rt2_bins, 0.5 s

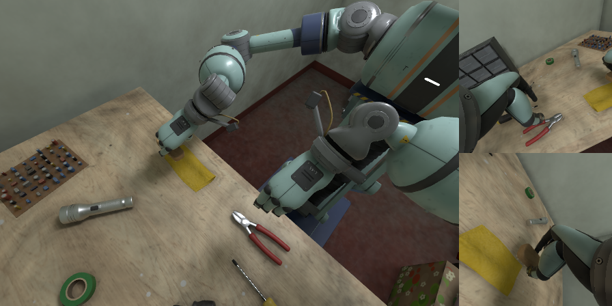R 597 -397 82, 2 -41 -91, 100 0 2, 18, tips 15 24 124, 16 69 125, 6 44 63, -10 42 56. L 563 -107 188, 0 -18 -98, -100 1 0, 18, tips 15 -24 124, 15 -70 125, 6 -44 74, -10 -40 66. Camera 761 -71 583, -45 -33 -83, -69 71 9

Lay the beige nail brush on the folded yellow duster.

0 115 160 96 129 128 118 247 128 128 128 128 128 128 128 128 128 128 128 128 128 128 128 128 128 128 208 128 128 128 128 128 128 128 128 128 128 128 128
